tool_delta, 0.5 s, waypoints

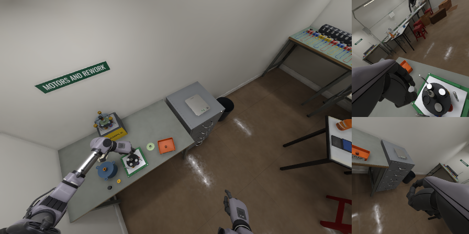R 261 773 -76, 0 100 0, 31 0 95, 0, tips 32 78 94, 26 110 121, 5 41 64, -11 37 59, -27 36 54. L -322 871 211, 1 100 0, -100 1 -9, 13, tips 15 -33 124, 22 -61 126, 5 -61 126, -12 -43 56, -28 -40 51. Base. Camera 1019, 0 87 50, 100 0 0

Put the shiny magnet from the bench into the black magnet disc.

R500499500499500499500i500500500m500500500r500500500l500500500 L498501505499500505488t501488496i500506498m500505497r500500500l500500500 B500500500
